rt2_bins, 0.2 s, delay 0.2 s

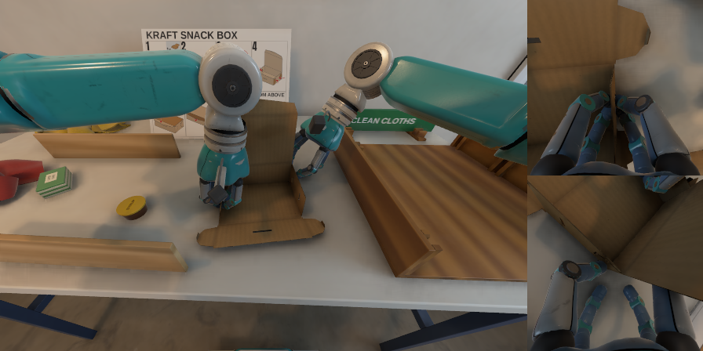R 469 -68 828, -14 52 -84, 98 17 -6, 34, tips 0 -23 123, 25 0 123, 0 25 123, -25 0 123. L 389 82 812, -2 20 -98, -76 63 15, 0, tips 0 6 122, 6 0 121, 0 -6 121, -6 0 123. Base. Head 0 40. Camera 161 -1 1068, 76 0 -64, 0 -100 0

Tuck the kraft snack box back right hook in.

0 134 111 141 120 121 122 179 128 128 128 128 128 128 128 128 128 128 128 128 128 128 128 128 128 128 255 128 128 128 128 128 128 128 128 128 128 128 128 128 128 128 128 128
